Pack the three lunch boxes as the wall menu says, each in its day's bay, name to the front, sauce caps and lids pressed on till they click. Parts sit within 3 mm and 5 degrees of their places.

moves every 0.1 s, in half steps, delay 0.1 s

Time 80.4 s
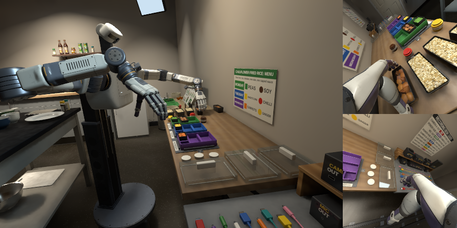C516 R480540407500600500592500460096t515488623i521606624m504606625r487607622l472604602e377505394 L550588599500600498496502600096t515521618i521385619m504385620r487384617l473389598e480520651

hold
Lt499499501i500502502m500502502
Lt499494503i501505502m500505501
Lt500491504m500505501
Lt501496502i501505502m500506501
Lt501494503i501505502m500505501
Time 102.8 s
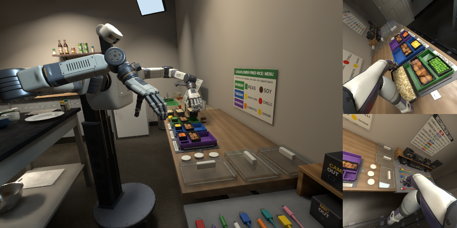C516 R480540406500600500592500460096t515488623i521606624m504606625r487607622l472604602e378506393 L532574540499600499488501599096t517516621i522391621m504392622r487384617l472388596e495514635

L499510480
hold
L500498500
hold
L500502500
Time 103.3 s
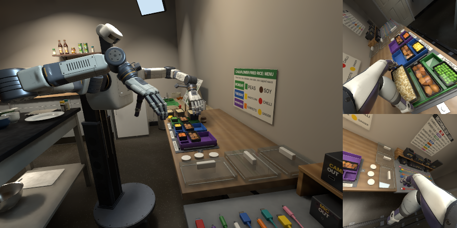C516 R480540407500600500592500460096t515488623i521606624m504606625r487607622l472604602e378506394 L532576536499600499488501599096t517516621i522391621m504392622r487384617l472388596e497514633

L499514502499500497500
L499530502501500496500
L497538501
L498538499501500498500
L500528500
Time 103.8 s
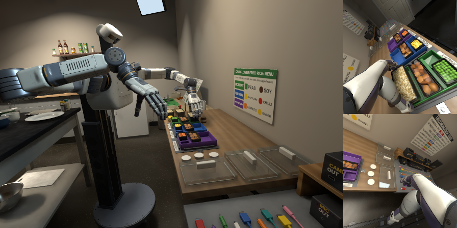C516 R480540407500600500592500460096t515488623i521606624m504606625r487607622l472604602e378506394 L531581536501600499488501599096t517516621i522391621m504392622r487384617l472388596e496517633

L499518502
L500506500
hold
hold
Lt500496501i500502500m500503500
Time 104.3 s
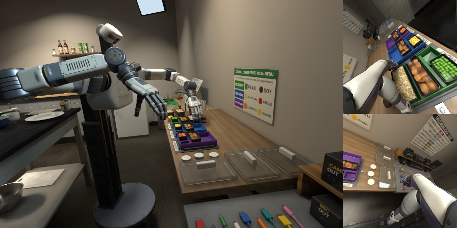C516 R480540407500600500592500460096t515488623i521606624m504606625r487607622l472604602e378506394 L531586536502600499488501599096t517516621i522391621m504392621r487384617l472388596e497519633

Lt500499500i500500501m500500501
L500498500t500502499i500498499m500498499r500499499l500498499
L500496500r500499500
L500486500
L498476503l500499499
L493470517t500502499i500502501r500501500l500501500
L488468535t499502498i499499500m500497500e476478535
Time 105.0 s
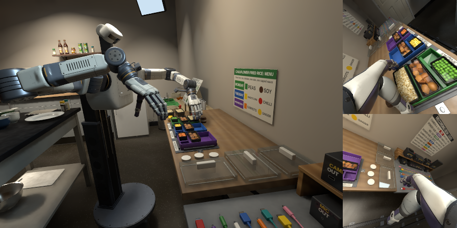C516 R480540407500600500592500460096t515488623i521606624m504606625r487607622l472604602e378506394 L531582536502600499488501599096t517518620i522390620m504390621r487383616l472386595e496518633

Re500496500 L478474563500498500500i499497500m500496500
L471482584500496500500t499502499i499496499m500496500l499498498
L466490595499496502500i500497499m500497500
L465498597499496502500l499497498
L466500598501496503500i500499499
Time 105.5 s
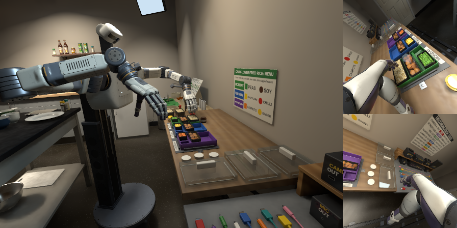C516 R480540407500600500592500460096t515488623i521606624m504606625r487607622l472604602e377505394 L524577556502600499486502599096t516521618i521386619m503386621r487384616l473389598e484514648

L465502597501496503500
L466500595499494502500l499500500
L465502597499494502500
L467506594
L472510583502498501500
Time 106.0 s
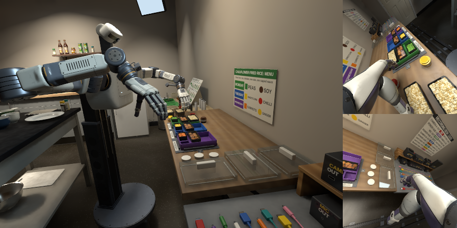C516 R480540407501600500592500460096t515488623i521606624m504606625r487607622l472604602e377505394 L515577582501600498481502598096t516521618i521386619m503385621r487384616l471388596e460513663

L480514561l501500500
L485514539
L494510520
L498504506
hold
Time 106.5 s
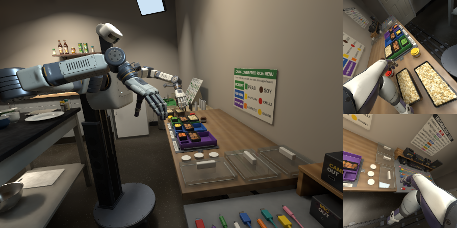C516 R480540407500600500592500460096t515488623i521606624m504606625r487607622l472604602e377505394 L511580594501600498481502598096t516521618i521386619m503385621r487384616l472387596e447512667

hold
hold
L503512499
L503526499499502502500
L503532499
L503528499
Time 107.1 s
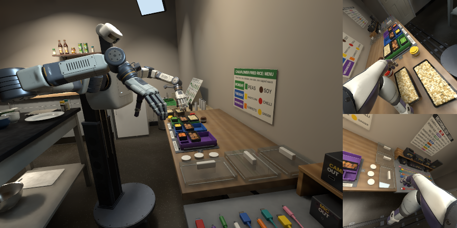C516 R480540407500600500592500460096t515488623i521606624m504606625r487607622l472604602e377505394 L512584594500600498481502598096t516521618i521386619m503385621r487384616l472388596e449512667

L500522500
L497514501
L500506500
hold
hold
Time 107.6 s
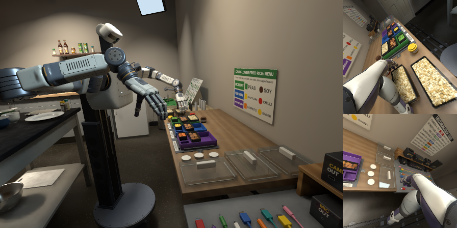C516 R480540407500600500592500460096t515488623i521606624m504606625r487607622l472604602e377505394 L512588594500600498481502598096t516521618i521386619m503385621r487384616l472388596e450513667

hold
Lt499497502i500504502m500506502
Lt499491504i501505502m500506501
Lt500494503i501505502
Lt501495502i501505502m500506501
Lt500494502i500505502
